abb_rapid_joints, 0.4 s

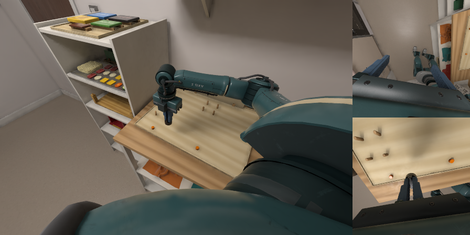R joints 60 50 -64 100 -108 95 111, 467 -256 124, 1 0 -100, -91 -41 -1, 9. L joints -4 133 35 104 139 -101 34, 328 296 493, 0 0 -100, 0 -100 0, 110. Torso joints 495. Base. Head -34 46. Camera 96 -45 565, 58 -39 -72, -56 -83 0
T_ROB_R: MoveAbsJ [60.5,49.8,-64.5,99.6,-108.1,94.7,110.8], vmax, fine, tool0;
T_ROB_R: g_MoveTo 8.9;
T_ROB_L: MoveAbsJ [-3.6,132.8,34.9,103.8,139.5,-101.3,34.3], vmax, fine, tool0;
T_ROB_L: g_MoveTo 110.0;
Set_torso [495.2];
Set_base [0.0,0.0,0.0];
Set_head [-34.3,45.7];

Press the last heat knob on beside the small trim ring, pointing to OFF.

T_ROB_R: MoveAbsJ [63.0,50.0,-63.1,100.5,-105.8,98.2,111.3], vmax, fine, tool0;
T_ROB_R: g_MoveTo 0.0;
